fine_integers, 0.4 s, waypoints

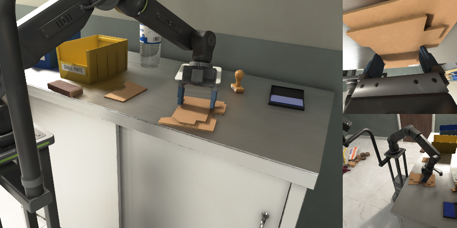R 468 -240 26, -35 -18 -92, 41 -91 2, 85. Camera -228 -684 374, 72 55 -43, 63 -78 5
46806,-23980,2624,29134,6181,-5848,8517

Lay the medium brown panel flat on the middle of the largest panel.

46784,-23935,2959,29120,6172,-5843,9400
